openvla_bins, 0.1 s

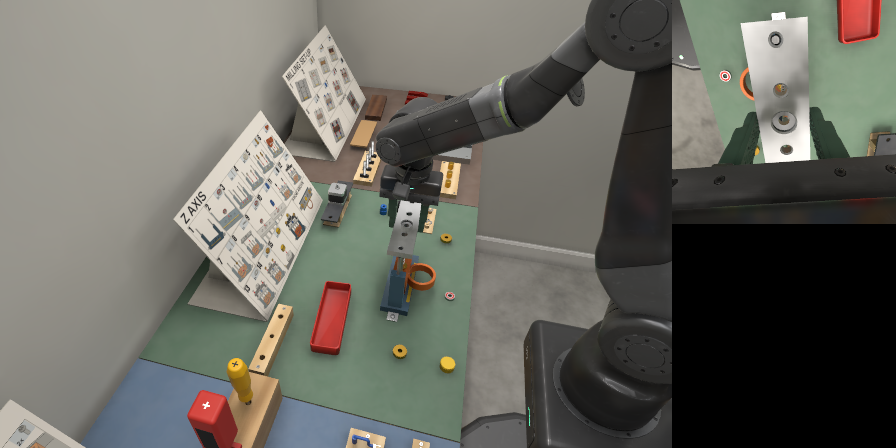R 144 -3 919, 2 74 67, -96 -17 21, 48. Base. Camera 811, -2 -74 -67

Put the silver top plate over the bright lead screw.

129 135 133 128 128 128 87 128 128 128
